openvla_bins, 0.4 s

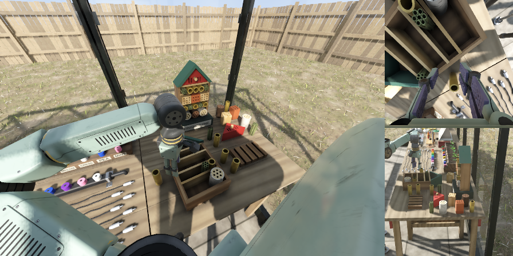R -66 140 484, -4 75 66, -24 63 -73, 47. Base. Camera 562, 0 -76 -65

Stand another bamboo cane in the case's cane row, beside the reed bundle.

71 132 135 125 133 123 99 128 128 128
